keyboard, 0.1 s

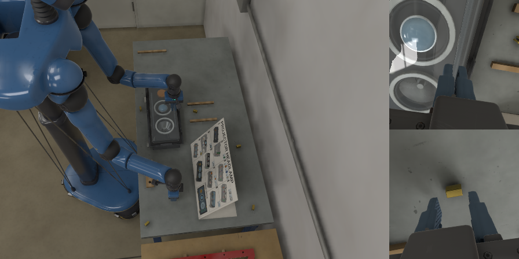R -20 1538 533, 0 100 0, 5 0 -100, 40. L -34 1467 1008, -1 100 -1, 99 1 12, 6. Base. Camera 1587, 5 86 51, 100 -6 0

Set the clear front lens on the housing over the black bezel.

L> f1 w1 x6
